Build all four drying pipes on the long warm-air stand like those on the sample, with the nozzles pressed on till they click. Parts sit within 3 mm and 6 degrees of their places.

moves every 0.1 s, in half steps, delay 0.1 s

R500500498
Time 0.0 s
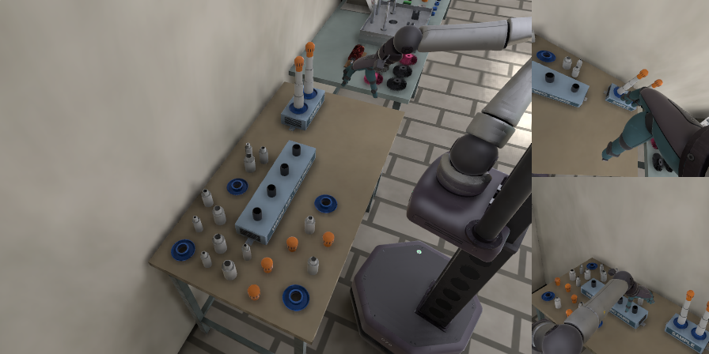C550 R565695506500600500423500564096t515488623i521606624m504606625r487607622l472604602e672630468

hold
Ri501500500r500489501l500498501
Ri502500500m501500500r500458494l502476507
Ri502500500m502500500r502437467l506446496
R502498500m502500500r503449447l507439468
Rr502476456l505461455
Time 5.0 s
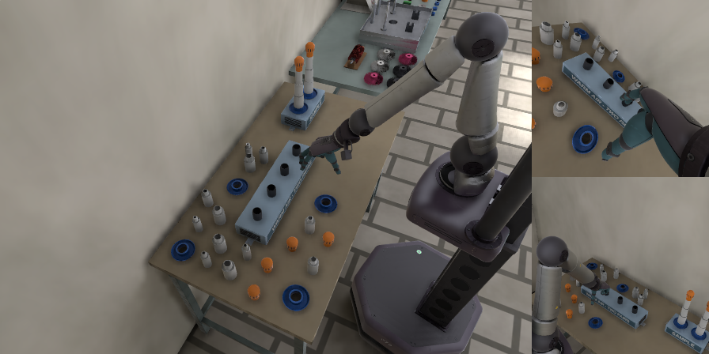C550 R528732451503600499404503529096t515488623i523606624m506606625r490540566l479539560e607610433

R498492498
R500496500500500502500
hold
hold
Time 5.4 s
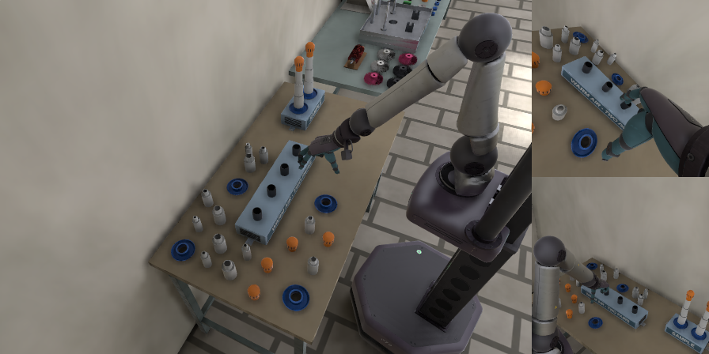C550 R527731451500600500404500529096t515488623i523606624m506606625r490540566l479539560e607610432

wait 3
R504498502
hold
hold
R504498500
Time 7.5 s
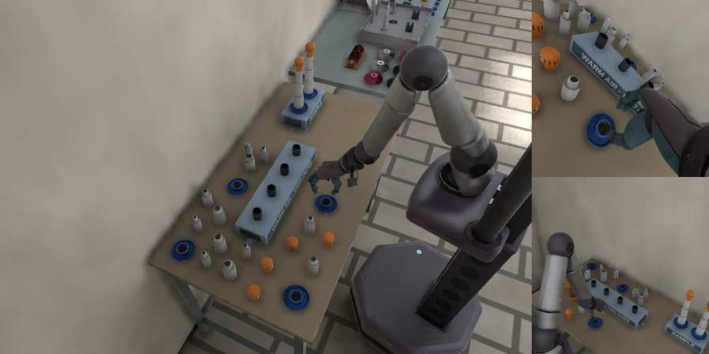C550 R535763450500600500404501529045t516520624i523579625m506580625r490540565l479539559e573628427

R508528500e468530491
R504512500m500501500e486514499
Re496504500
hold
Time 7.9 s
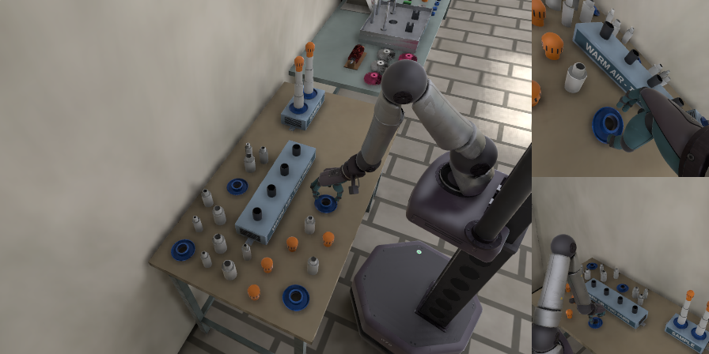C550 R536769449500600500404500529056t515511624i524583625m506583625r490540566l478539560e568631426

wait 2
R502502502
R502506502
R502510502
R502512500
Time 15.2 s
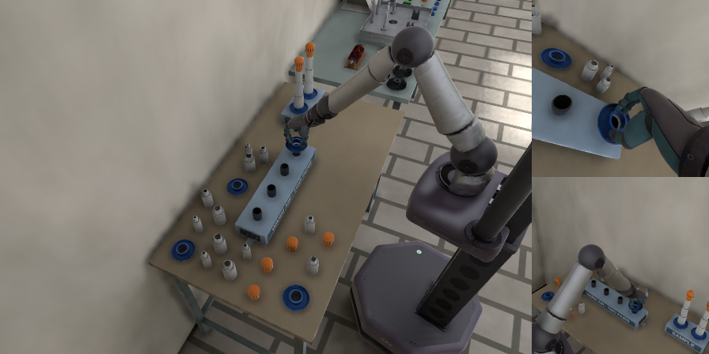C550 R512751502500600500418500558035t515521624i523571625m506572625r490542556l478541551e580629458

R504512500498502500500
R502514500
R502512500
R502512500
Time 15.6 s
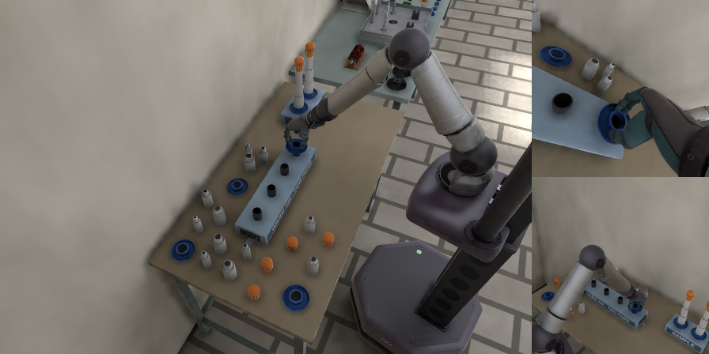C550 R512754502500600499419501559035t515521624i523571625m506572625r490542556l478541551e579631459

R502512500
R502512500
R502512500
R502512500
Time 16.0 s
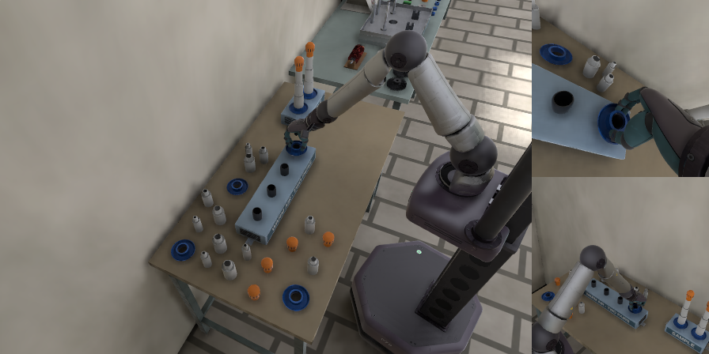C550 R512756502500600499419501559035t515521624i523571625m506572625r490542556l478541551e577632459

R502512500
R502512500
R502512500
R502514500
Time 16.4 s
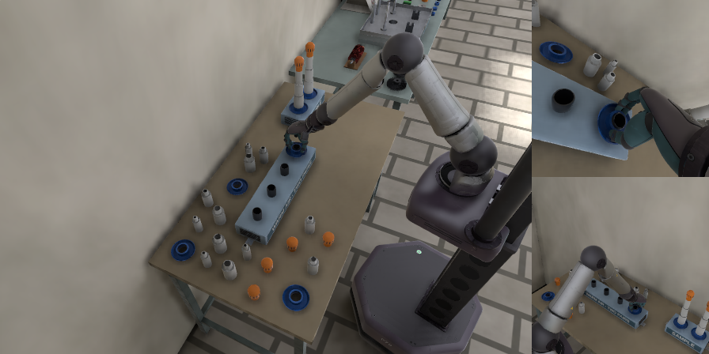C550 R512758502500600499419501559035t515521624i523571625m506572625r490542556l478541551e576634459

R504514500t502533488m499484495r499501500
R504512500
R504512500
hold
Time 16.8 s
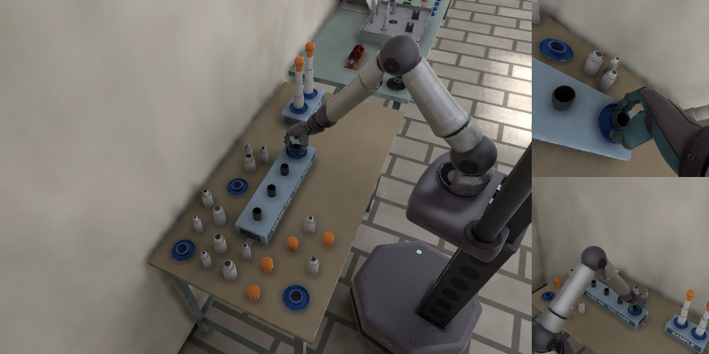C550 R512761502500600499419501559035t515521624i523571625m505572625r490543556l478541551e574635459

R502504500
hold
Rt503533489
hold
Rt503527492i499486496m500486496
R502498500t501509498i500495499m500495499
R502496500t500499500i500501500m500501500
R502492500t500497500i500503500m500503500
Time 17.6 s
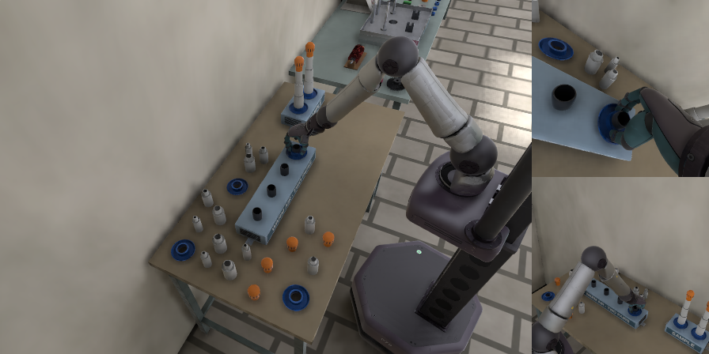C550 R512761502500600499419501559039t514519624i523572625m505573625r490543556l478541551e574635459

R502486500t500496500i499505500m500505500
R498472496t500486500i500516500m500516500r500499502l500499501
R492458490t500488500i500512500m501512500r500498506l501498505
R473448473t500492500m501507500r500499504l500499504
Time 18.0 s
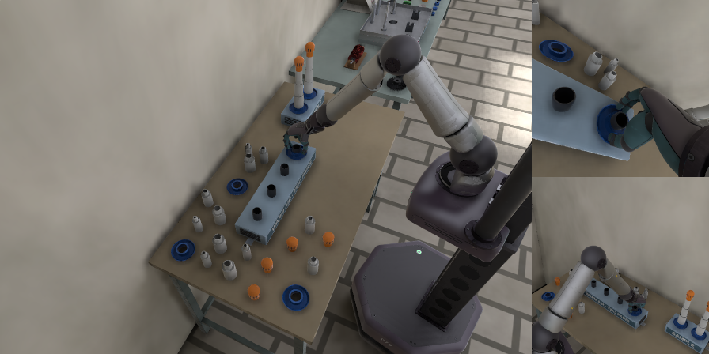C550 R512758502500600499419501559062t514508624i523585625m506586625r490542558l478540553e576633458

R452448456t501499500
R429456435r500500502l500500502
R417466421500498500500
R409474413500496500500
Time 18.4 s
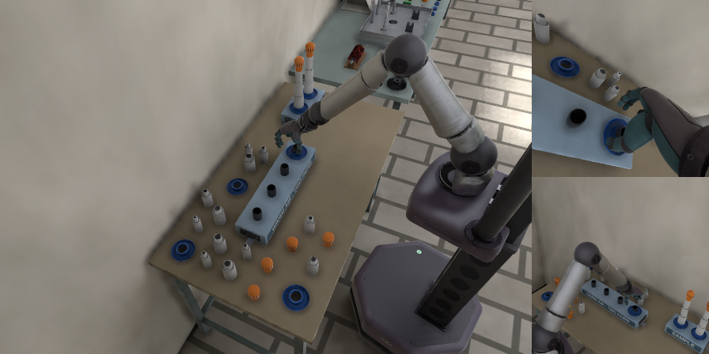C550 R501750492500600499419501558064t515507624i523586625m506586625r490541562l478540556e574631450

R404482410500492500500r500500502l501500502
R405488412500486500500
R404492410500478502500r500500502e467526483
R405494412500474502500l500500501e470530497
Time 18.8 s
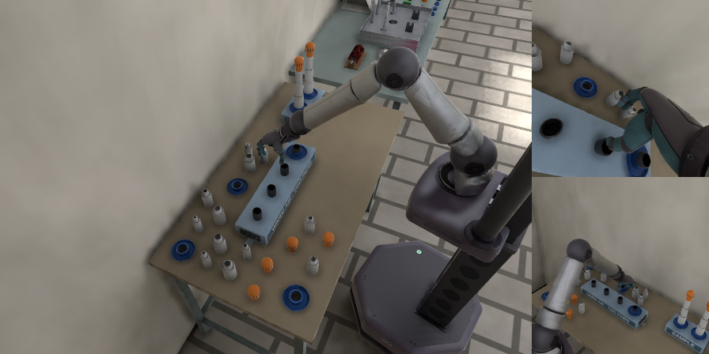C550 R482748475500600499414501550064t515507624i523586625m506586625r490541564l479540558e568634442

R404498410500472502500r500499501e468536503
R404502410502472500500r500499501
R404504410500472500500
R405506412500472502500
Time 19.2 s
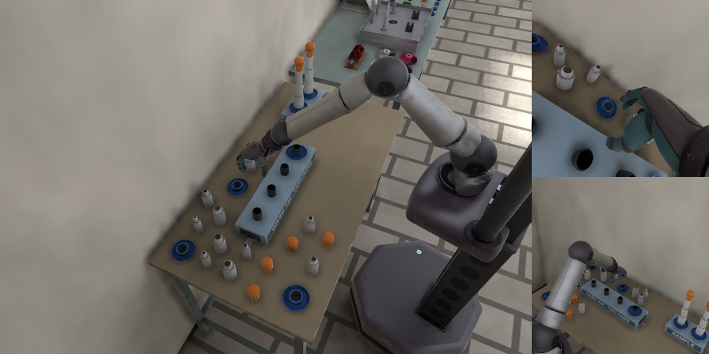C550 R466748460501600500407501536064t515507624i523586625m506586625r490540566l478540559e562641442

R405510414500472502500
R405514412500472502500
R407518414500472502500
R417520421500474502500
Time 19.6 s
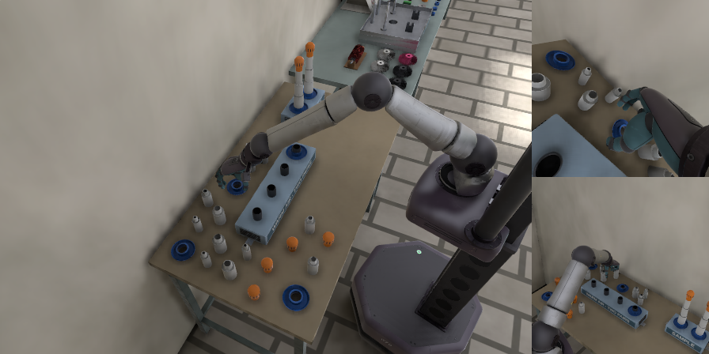C550 R451751447501600500402501522064t515507624i523586625m506586625r490540566l478540559e554653442

R429522435500478502500
R450524452500484502500
R467524467500490502500
R485516483
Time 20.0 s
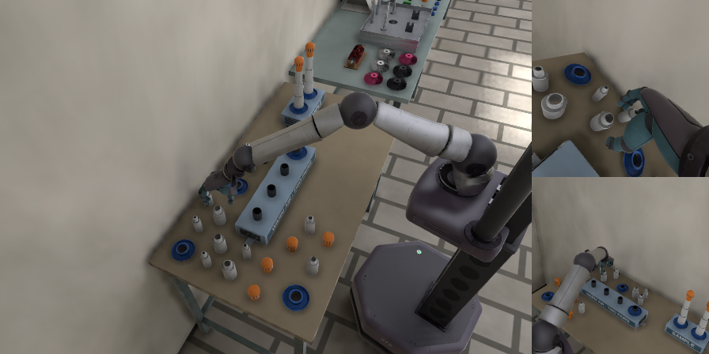C550 R440755437501600500401501511064t515507624i523586625m506586625r490540566l478540559e548665441

hold
R502500500
hold
hold
R502518504t500506500i500495500m500495500
